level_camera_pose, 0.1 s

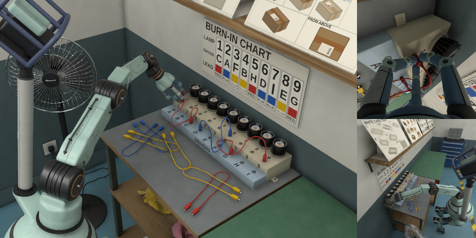R 11 1068 1713, 65 76 2, 76 -65 -4, 12, tips 0 -8 143, 15 6 145, -16 8 146. Base. Camera 1161, 0 57 82, 100 0 0
R503767678565576502576435496012t500500500i500500500m500500500 B500500500

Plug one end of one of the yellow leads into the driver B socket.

R503767678565576502576435496014t500494501i499501500m501500500
